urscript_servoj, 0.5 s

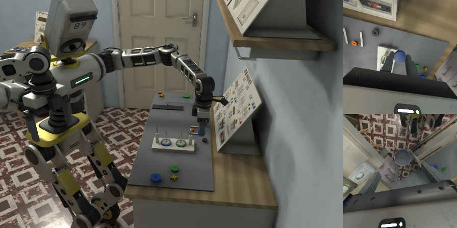R joints -3 115 36 124 -50 100 -133, 278 -292 1080, 0 0 -100, 0 100 0, 110. L joints 101 27 -109 66 -75 81 60, 563 188 893, 1 0 -100, 41 -91 0, 30. Torso joints 337. Base. Camera 922 -746 1539, -41 76 -50, 87 49 2
servoj([-0.0467, 2.0131, 0.6275, 2.1668, -0.8776, 1.7389, -2.3280]) # right
rq_move(0) # right
servoj([1.7695, 0.4773, -1.9036, 1.1592, -1.3161, 1.4174, 1.0539]) # left
rq_move(184) # left
set_torso([0.337])
set_base([0.000, 0.000, 0.0000])

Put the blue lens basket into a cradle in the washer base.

servoj([-0.0464, 2.0122, 0.6273, 2.1670, -0.8781, 1.7392, -2.3281]) # right
servoj([1.8793, 0.6996, -1.9281, 1.7421, -1.3641, 1.3809, 1.4000]) # left
rq_move(204) # left
set_base([0.000, 0.000, -0.0005])
